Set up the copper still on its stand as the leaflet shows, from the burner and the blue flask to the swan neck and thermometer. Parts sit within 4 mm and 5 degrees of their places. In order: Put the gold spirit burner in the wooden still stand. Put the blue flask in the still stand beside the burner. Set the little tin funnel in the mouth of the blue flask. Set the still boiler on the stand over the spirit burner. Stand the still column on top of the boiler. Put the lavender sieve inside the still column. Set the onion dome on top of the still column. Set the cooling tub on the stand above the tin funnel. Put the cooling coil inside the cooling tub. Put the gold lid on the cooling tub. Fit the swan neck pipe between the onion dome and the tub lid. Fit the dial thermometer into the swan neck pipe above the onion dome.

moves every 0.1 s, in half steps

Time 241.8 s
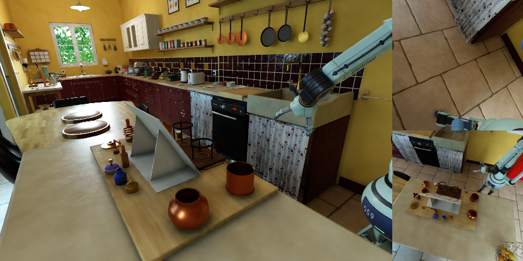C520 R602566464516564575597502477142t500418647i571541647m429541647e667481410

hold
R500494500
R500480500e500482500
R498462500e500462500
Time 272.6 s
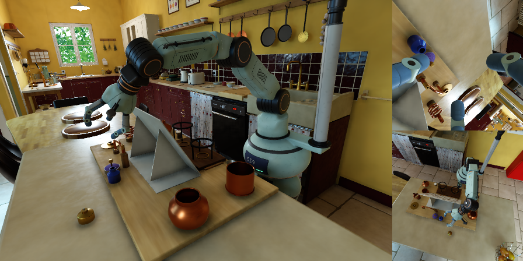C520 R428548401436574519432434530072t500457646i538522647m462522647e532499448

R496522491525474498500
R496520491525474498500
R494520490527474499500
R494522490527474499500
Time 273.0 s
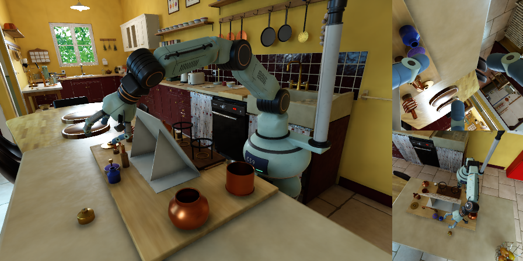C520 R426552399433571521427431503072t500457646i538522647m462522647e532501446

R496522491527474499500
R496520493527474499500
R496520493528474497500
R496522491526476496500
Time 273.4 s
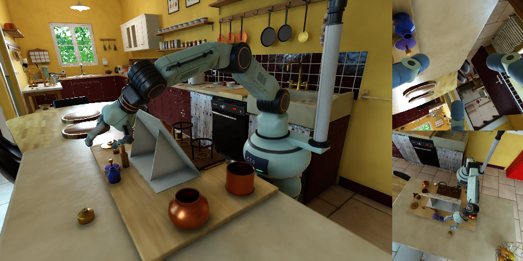C520 R425557397430568522428435474072t500457646i538522647m462522647e531504444

R496522491526476496500
R496520491525476498500
R497512495516484500500
hold
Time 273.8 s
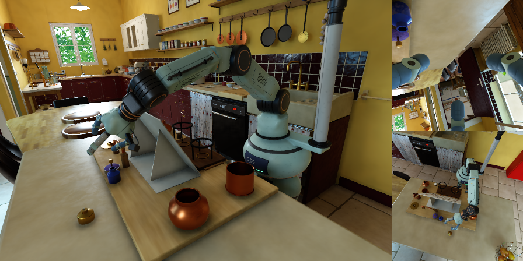C520 R425560395428566522432441456072t500457646i538522647m462522647e531506442

hold
R499508498511490499500
R496518493524480496500
R496522491528476497500
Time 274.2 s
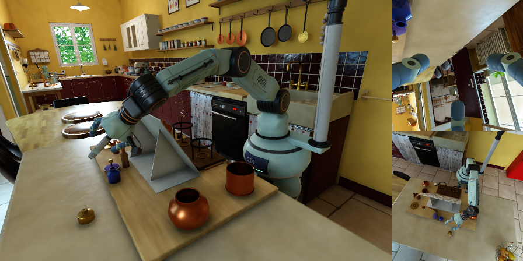C520 R424563394427565523436448443072t500457646i538522647m462522647e530507442

R496520491528476497500
R496518493528476497500
R496522493528476497500
R496522493528474497500
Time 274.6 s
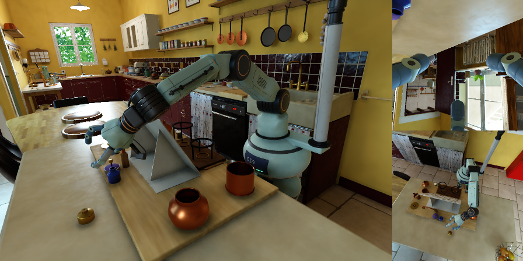C520 R423567393425562522447464423072t500457646i538522647m462522647e530509440

R496520493528476497500
R496520493528476497500
R496520491528476497500
R496520493528476497500
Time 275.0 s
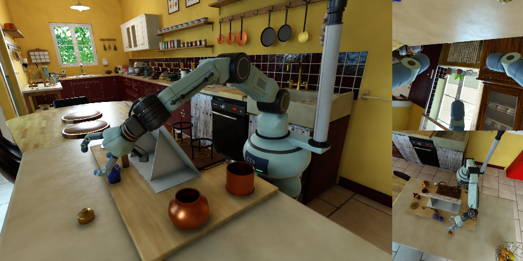C520 R422571391422559521462483409072t500457646i538522647m462522647e530512439

R496522493528476497500
R496520493528476497500
R498520493530476497500
R498522493530476497500
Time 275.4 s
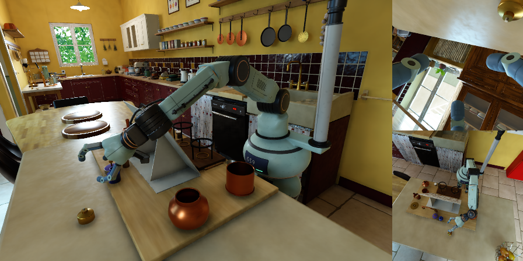C520 R421576390420557519480505402072t500457646i538522647m462522647e529514438

R498522493528476497500
R496520493528478497500
R496520493528478497500
R498520493528476497500
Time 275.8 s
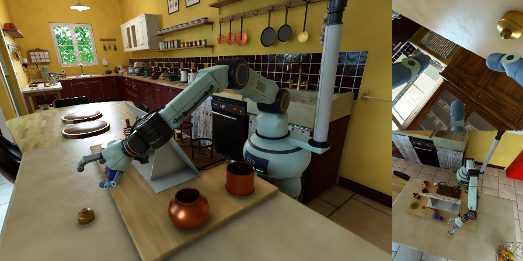C520 R420580388418555517497526403072t500457646i538522647m462522647e528516437

R498520493530476497500
R498522493530476497500
R498522493530476497500
R498520493527478499500
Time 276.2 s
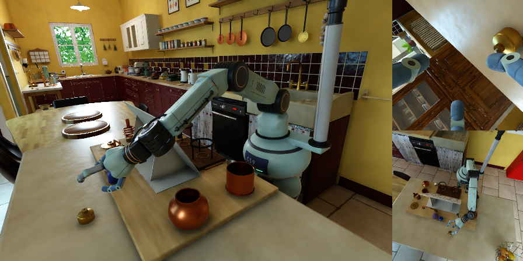C520 R420585386416553514514547413072t500457646i538522647m462522647e528518436

R496520493527478499500
R497520495530478497500
R497520495530476497500
R498520493529476499500
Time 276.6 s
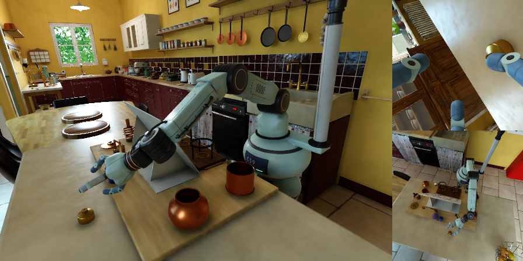C520 R419589385415552511529564429072t500457646i538522647m462522647e527520436

R497520495529476499500
R498520493528478497500
R495522495528478497500
R495522495529478499500
